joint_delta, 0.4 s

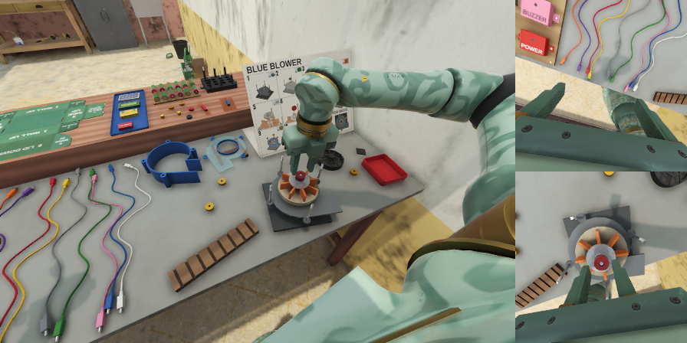R joints 97 73 -89 126 -126 110 35, 391 -320 157, 0 0 -100, -30 -95 0, 34. L joints 109 64 -79 105 154 -140 97, 448 347 293, 0 0 -100, 0 -100 0, 110. Torso joints 309. Base. Head -31 47. Camera 146 -41 524, 58 -35 -73, -51 -86 0

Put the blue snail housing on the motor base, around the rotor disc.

R523499510498508534482500 L499500500500499500500500 B500500500 E500500
